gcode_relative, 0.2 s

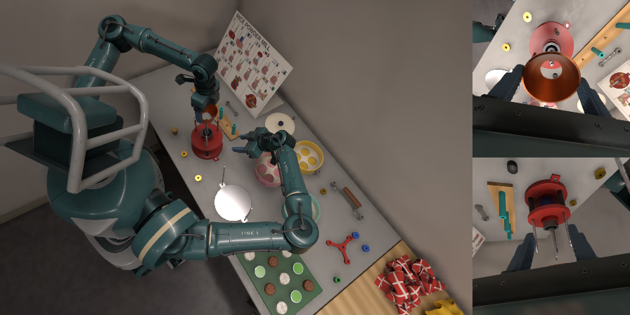R 448 -105 187, -19 68 -71, -96 -27 0, 52. L 421 46 271, 0 0 -100, 96 26 0, 83. Base. Camera 54 -354 1020, 37 23 -90, 68 -73 9

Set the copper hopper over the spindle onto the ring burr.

T2 G91 G1 X0.2 Y0.3 Z-1.6 A0.0 B0.0 C0.0 S72.8
